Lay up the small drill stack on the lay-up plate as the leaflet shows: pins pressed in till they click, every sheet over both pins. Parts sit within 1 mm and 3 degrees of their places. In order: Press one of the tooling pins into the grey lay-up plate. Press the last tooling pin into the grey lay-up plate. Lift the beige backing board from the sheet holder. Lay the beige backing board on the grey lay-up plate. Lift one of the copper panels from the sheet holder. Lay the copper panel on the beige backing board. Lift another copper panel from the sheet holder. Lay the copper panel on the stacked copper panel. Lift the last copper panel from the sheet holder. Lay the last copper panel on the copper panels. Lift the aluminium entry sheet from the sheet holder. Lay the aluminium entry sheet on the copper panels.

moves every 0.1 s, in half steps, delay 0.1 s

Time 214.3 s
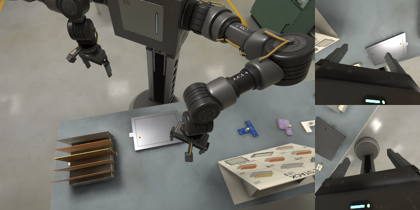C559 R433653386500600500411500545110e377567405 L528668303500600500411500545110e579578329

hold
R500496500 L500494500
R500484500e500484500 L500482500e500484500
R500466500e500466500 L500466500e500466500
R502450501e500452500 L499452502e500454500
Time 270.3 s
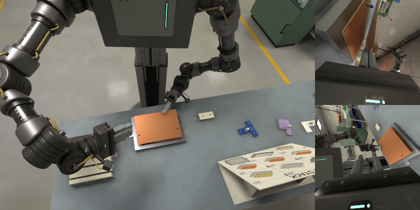C559 R475649313572539557492587451026e390599327 L508708359451515414503402481001e595667417

hold
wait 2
R487504500494498500500
R473510498489496501500 L499500502
R447522497479492500500 L499502502
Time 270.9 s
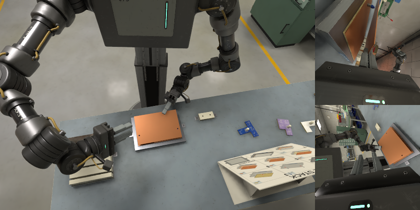C559 R473650313572541557492585449026e389598327 L508708359451515414503402481001e595667417

R427530496470488498500e461466512 L497504500
R410536495464486499500 L498506499
R406536494463486500500 L498508499
R407536492462486502500 L500510500
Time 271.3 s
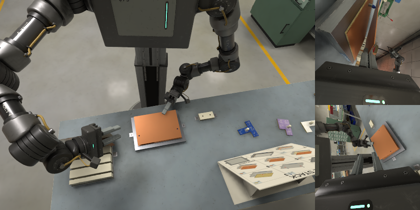C559 R458656312568552552497573432026e380592330 L507709359451515414503402481001e594667417

R409536493460486501500 L500510500
R409538493460486501500
R407538492463486500500 L499504502
R406536491463486500500
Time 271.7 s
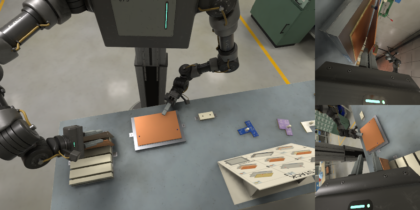C559 R440664311563565543505552414026e370588335 L508710359451514414504402482001e593668417

R408536491463486500500
R408536491462486502500
R414534493463488500500 L500500500500500500500
R430526493470490501500e464492533
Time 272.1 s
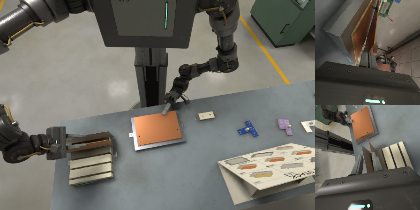C559 R422671309559574531514528405026e361586343 L507711359451514414504402482001e593668418

R450518494479492500500e478492523
R474508496489496501500e488492511
hold
hold
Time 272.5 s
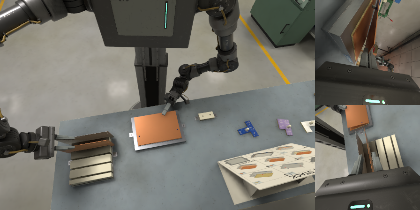C559 R412674308558578523518516403026e357585346 L507711359451514414504402482001e593668418

hold
hold
R502510501 L500498500500500500527
R500520503
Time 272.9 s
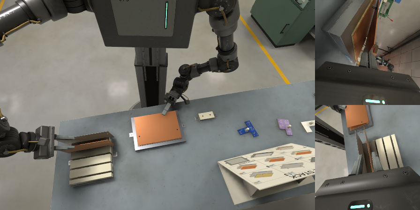C559 R413675308558578523518516403026e357585346 L508711359451514414504402481001e593668418

R499536504
R499546504498500499500
R499552507
R499550507
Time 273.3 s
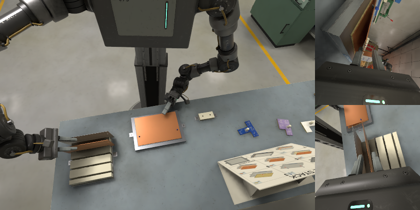C559 R413683309559578523518515403026e358591345 L508711359451514414504402481028e593668417

R499542507
R500532506 L500500500
R500518503
hold
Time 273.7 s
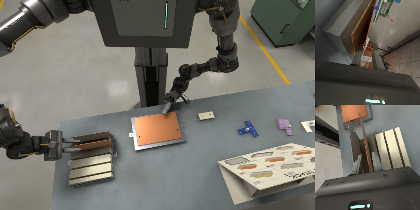C559 R412690310559578523518515403026e360595345 L507711359451514414504402482028e593668417

hold
R500500500499500502474
hold
R500500500500500500500
hold
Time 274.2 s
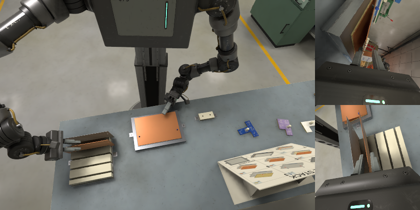C559 R412690310558578523518515403004e359595345 L507711359451514414504402482028e593668417

hold
hold
R500490500 L503500505
R501476498 L505500512
R508452494 L512500523
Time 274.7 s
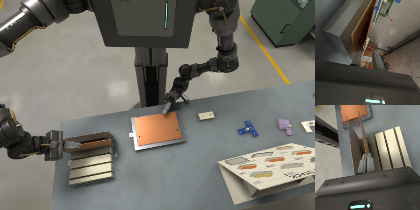C559 R412689310558578523518515403001e359594345 L508711359451514414504402482028e594667418

R518432494 L518498531e511494512
R534412494 L521496534497500500500
R546404495 L519490527494502500500
R558398494e501446496 L514474512484508500500
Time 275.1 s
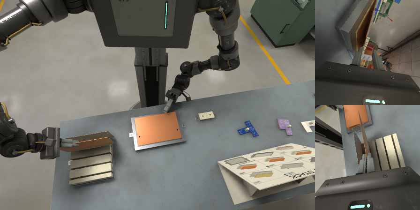C559 R417675309558578522518515403001e357586346 L511710365451513414504402483028e596666421

R561400496e505446494 L509458492476512501506
R565404497503500500500 L505446475469514500500
R567414499506502500500 L503438469466516500500
R567440504514506499500 L502434467463518500500
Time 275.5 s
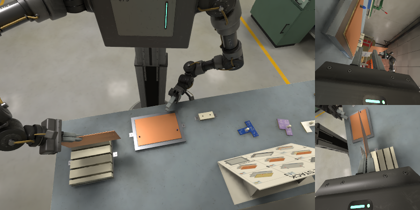C559 R429655308558578523517516403001e359576344 L513701363444499417503400499034e601664415

R569468511524508499500 L502434467463518500500
R571492515533510499500 L500434469463518500500e525484443
R572504517537512500500 L500434469463518500500e522482440
R574508518540514499500 L503434469462518499500e522480440
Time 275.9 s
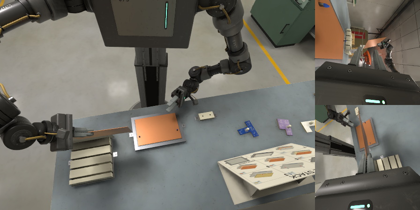C559 R443649310560573533512532406001e367578337 L513688357434479428504403524034e607660404

R574508518538514498500 L503438471463516500500e521478444
R574508518538514498500 L501448477469514500500
R574508521537514500500 L500458482476512501500
R573508519537514500500 L501474490484508500500
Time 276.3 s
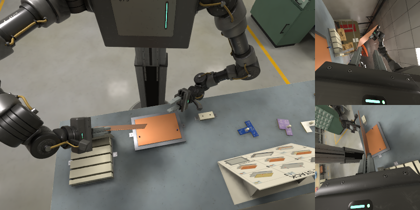C559 R458651314564562545503557418001e377587331 L513676351427464442507411546034e610656394

R574506518537514500500 L501488496
R574506518540514499500 L497496497
R572506517540514499500 L492494494
R565506516534512500500 L480488486
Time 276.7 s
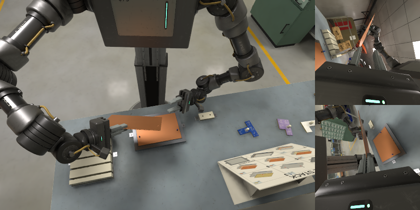C559 R473653317568549554495577436001e386597328 L513674350426461445508414550034e611656393

R553504511527510499500 L468484479
R533502507517506499500 L459480471
R516502503508504499500 L458478469
L464482475
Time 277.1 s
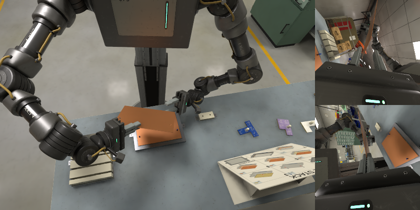C559 R483654319572540557492586450001e391603327 L507670345426461445509414550034e607657388

L475486484
L488494492
R500500500501500498500
hold
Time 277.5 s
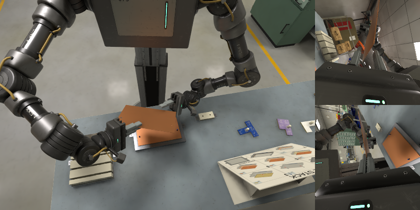C559 R483654319572540557492586450001e391604327 L502668342426461445509414550034e606658386

L500500500500500500466
hold
hold
R500498503
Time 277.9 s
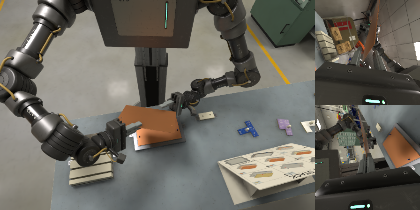C559 R483654319572539557492587451001e391604327 L502668342426461445509414550019e606658386

hold
hold
hold
hold
R500500500500500500525
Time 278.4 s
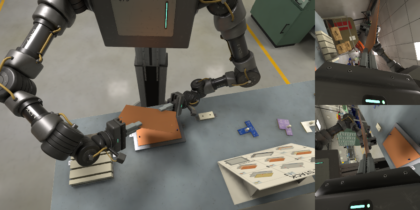C559 R483654320572539557492587451001e391604327 L502668342426461445508414550001e606658386

hold
hold
hold
hold
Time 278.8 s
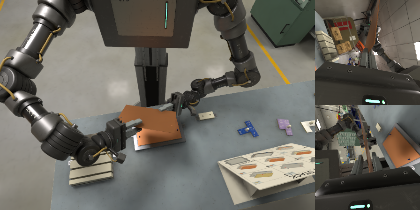C559 R483654319572540557492586451026e391604327 L502668342426462445508413549001e606658386

hold
R496498499
R490494494
R477488483 L500500503
R465480473 L502504504503498500500
R463480469 L504518508510494501500
